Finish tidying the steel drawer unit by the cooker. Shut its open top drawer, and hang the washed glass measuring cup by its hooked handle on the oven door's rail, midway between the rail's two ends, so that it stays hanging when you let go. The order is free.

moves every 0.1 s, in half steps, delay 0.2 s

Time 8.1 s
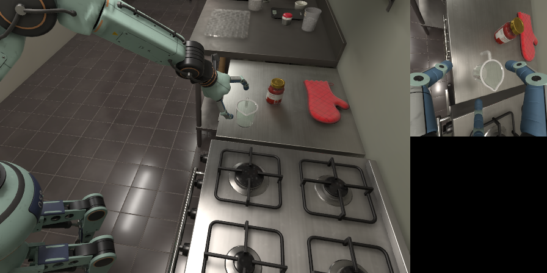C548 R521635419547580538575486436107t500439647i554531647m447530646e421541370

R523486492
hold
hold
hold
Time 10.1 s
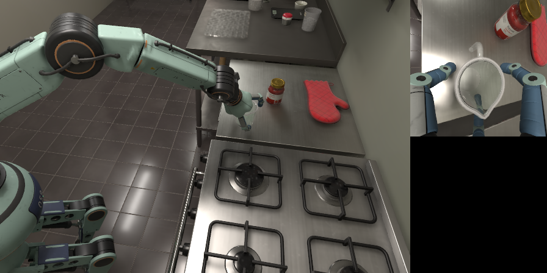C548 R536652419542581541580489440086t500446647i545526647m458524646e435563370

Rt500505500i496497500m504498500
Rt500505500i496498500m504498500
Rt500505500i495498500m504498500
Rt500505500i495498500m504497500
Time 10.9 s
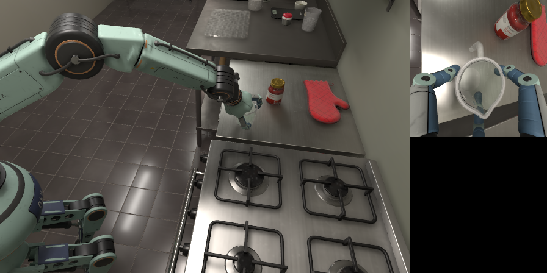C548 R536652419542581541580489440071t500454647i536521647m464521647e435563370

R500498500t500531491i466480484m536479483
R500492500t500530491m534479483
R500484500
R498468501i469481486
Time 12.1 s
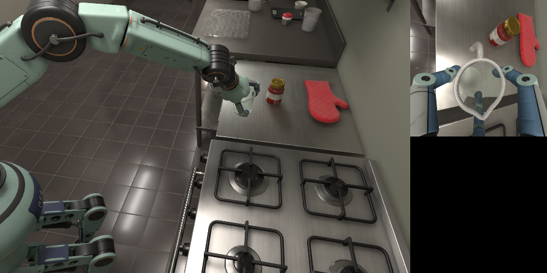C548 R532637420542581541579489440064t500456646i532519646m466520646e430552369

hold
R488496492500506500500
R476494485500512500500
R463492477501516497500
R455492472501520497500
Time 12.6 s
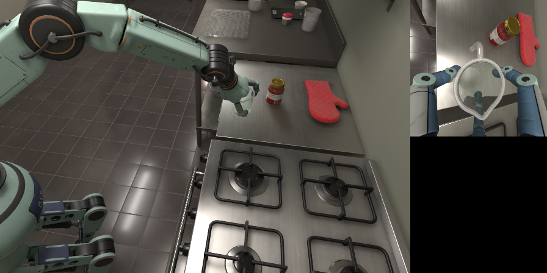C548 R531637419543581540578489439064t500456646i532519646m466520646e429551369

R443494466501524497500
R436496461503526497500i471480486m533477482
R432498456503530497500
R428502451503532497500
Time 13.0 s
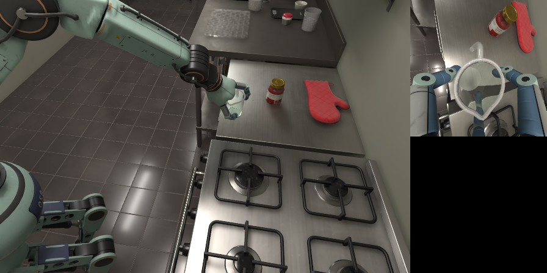C548 R521636413550580534568488428064t500456646i532519646m466520646e421540368

R424508448505534496500
R421514441505536496500
R424522438504534494500
R425528435506534493500
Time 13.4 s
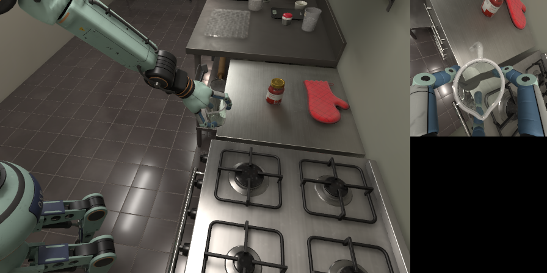C548 R506637402560577522548488413064t500456646i532519646m466519646e410529366

R424534433506536493500
R428536432504536494500
R430542433504536494500
R435546433506536493500
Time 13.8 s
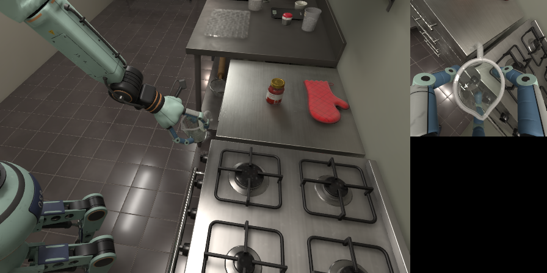C548 R489642388568573508522490403064t500456646i532519646m466519646e403524365

R438548431506536493500
R445548431506536493500
R448552429506536493500
R456552432506536493500
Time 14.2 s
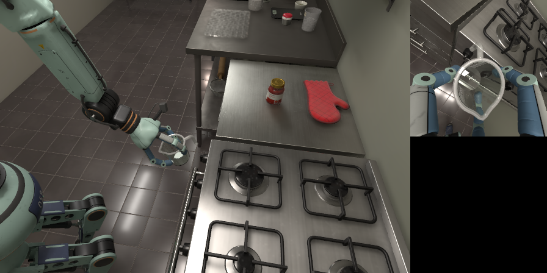C548 R475652372572569492495494400064t500456646i532519645m466519646e406526367

R463552433504534494500i472480487m533476482
R472552433504532494500
R483550438504532494500
R492546442504530494500
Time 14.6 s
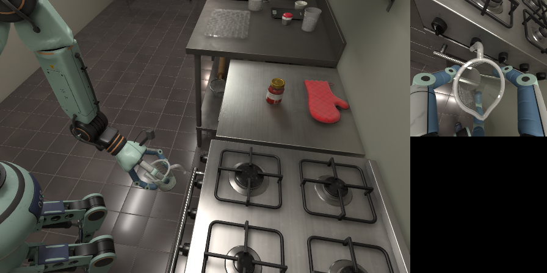C548 R465663356571566475468499405064t500456646i532519645m466519646e416535370

R496542447504526494500
R500536452502522495500
R503528462502518495500
R503522472502514495500
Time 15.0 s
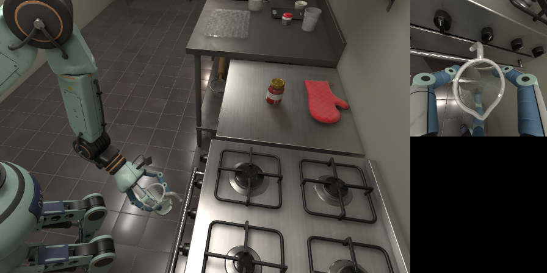C548 R463674342567563462448504415064t500456646i532519646m466519646e426548370

R502512486i473480488
R500502496500502500500
hold
hold
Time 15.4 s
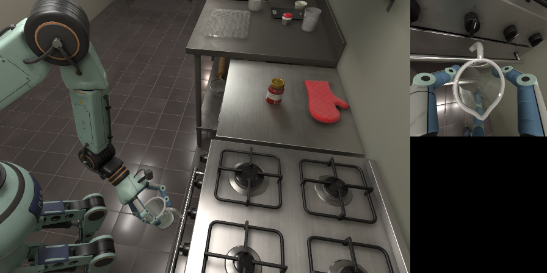C548 R464679336565562456440506420064t500456646i532519646m466519646e431554369

R500508500498500496500
R501518497498500490500
R503526497496500486500
R505532498495498480500
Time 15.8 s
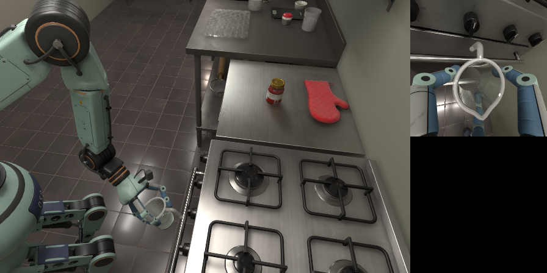C548 R464679336565561455440506421064t500456646i532519646m466519646e432555369

R508538499496498476500i474480489
R508538499495500474500
R510538498494500472500
R513536499493500470500
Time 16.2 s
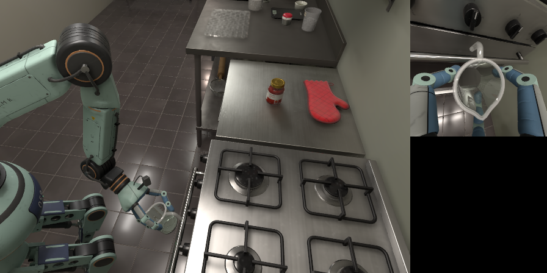C548 R465686335573550454441512420064t500456646i532519646m466519646e438571372

R514534498496500471500
R516532497496500471500
R518526496496500471500
R519524498495498474500
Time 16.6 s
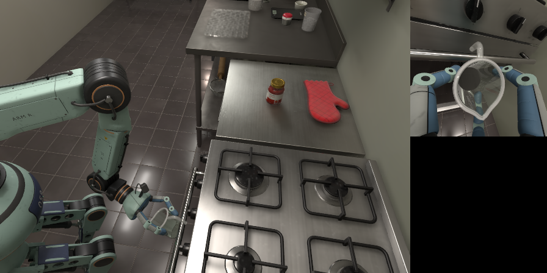C548 R469694334582531452445522419064t500456646i533519646m466519646e442592375

R519520498496498477500
R516516497498500481500
R514512496498500486500t499530491i475480489m534476481
R510508498498500490500
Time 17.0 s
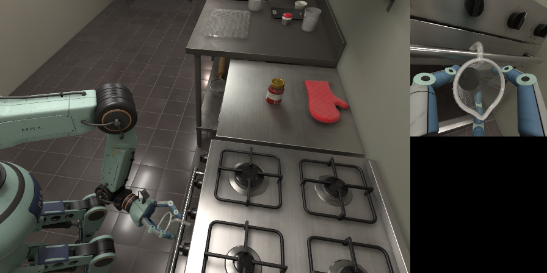C548 R474699334587512452450530418064t500456646i533519646m466519646e442608374

R505506498499500494500
R502504499
hold
R500502500500500500500
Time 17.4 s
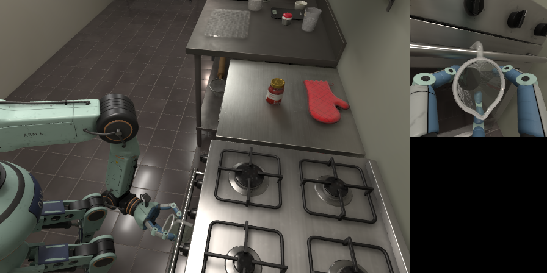C548 R476701333587504451453533418064t500456646i533518646m467519646e442615372

Ri474482489m532475481
hold
R498502501t499524494i480487493m526482488
R500500500t500508499i493495499m509493498
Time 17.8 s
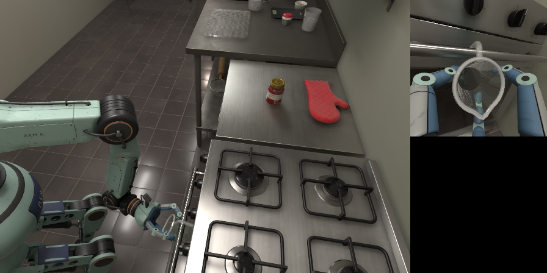C548 R476701333587504451453533418064t500455646i534518646m467519646e442615372

R498500501t500499500i501500500m499501500
R484496507500500504500t500497500i502501500m497501500
R467490515502500510500t500496500i505503500m495503500
R454488520503500516500t500483500i518512500m481511500
R447486524502500519500t500478499i523516499m480511500
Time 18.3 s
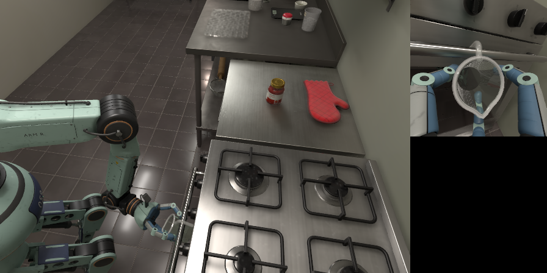C548 R475701334587505451452532418069t500452647i536518646m466520646e441614373

R443482524502500519500i518512499m485509500
R442480522505500520500t500498500i506504500
R444482516505500520500t500505500i499499500m498501500
R449482514502502519500i497498500
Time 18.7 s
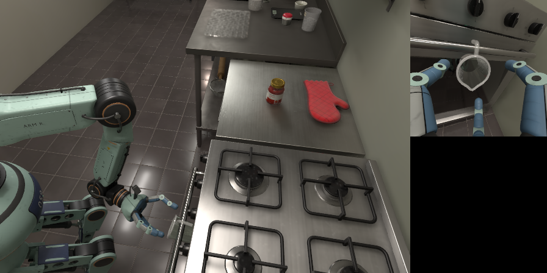C548 R464698338586518452449527419113t500431646i556532646m447530646e439607382

R459484512501502517500t500503500
R467488508501500513500
R482494504501500506500
R496498502
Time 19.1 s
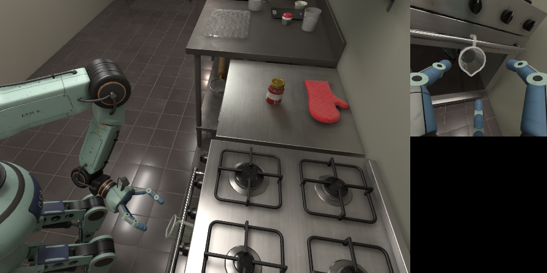C548 R452695341582531452445521419110t500436646i555531646m446531647e435598389

hold
hold
hold
hold
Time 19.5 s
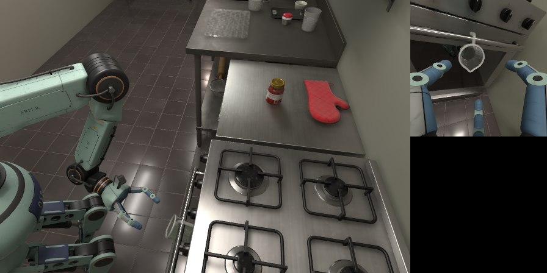C548 R450694342581534452444520419110t500437646i555531646m446531647e434596391

hold
hold
hold
hold
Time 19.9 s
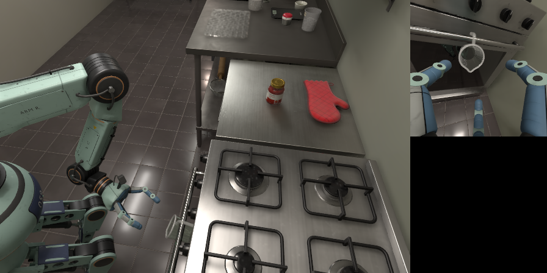C548 R450694342581534452444520419110t500437646i555531646m446531647e434596391

hold
hold
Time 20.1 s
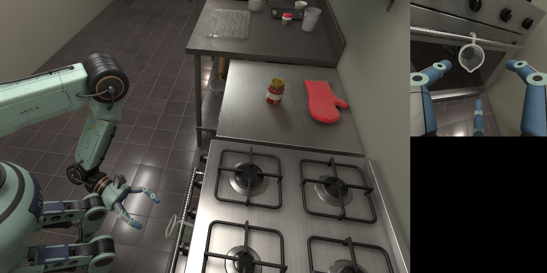C548 R450694342581534452444520419110t500437646i555531646m446531647e434596391

hold
hold
hold
hold
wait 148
done
